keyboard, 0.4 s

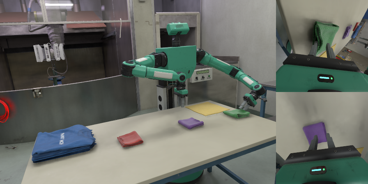R 284 433 1294, 0 100 1, -34 -1 94, 30. L 789 539 1395, -73 65 -21, -63 -76 -18, 31. Base. Camera 1383, -2 23 97, 100 7 0

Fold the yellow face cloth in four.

R> d22 f2 w11 L> d30 r16 w9 i2 l6
